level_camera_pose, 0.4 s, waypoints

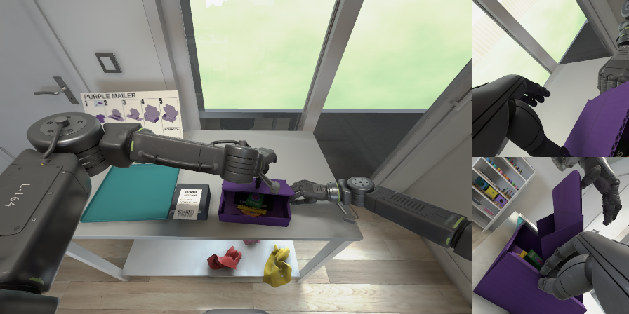R 190 538 322, -56 82 11, -81 -57 15, 3, tips 13 32 104, 18 47 105, 3 48 105, -11 48 102, -23 50 92. L 89 407 342, 12 98 18, -54 22 -82, 81, tips 12 11 102, 18 -89 104, 3 -89 106, -11 -90 102, -23 -87 87. Base. Head 0 45. Camera 1416, 0 71 71, 100 0 0
R548634331444582511419443515003t500500500i500500500m500500500r500500500l500500500 L522602335512598518446522418081t500500500i500500500m500500500r500500500l500500500 B500500500 E500500

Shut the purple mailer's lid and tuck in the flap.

R552630332445583510418444516034t500481500i500518500m501515498r500518500l500518500 L522602336512598518446522418081t499499500l500499499 B500501500
